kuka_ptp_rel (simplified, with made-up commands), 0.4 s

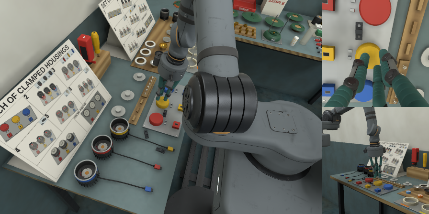R joints -9 79 56 111 27 17 -66, 368 -289 869, 13 3 -99, 63 77 11, 22. Torso joints 870. Base. Camera 272 286 1521, 10 -62 -78, -96 -28 10

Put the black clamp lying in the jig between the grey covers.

PTP_REL {A1 -6.27, A2 4.00, A3 -0.91, A4 2.91, A5 -10.54, A6 -3.59, A7 -20.18}
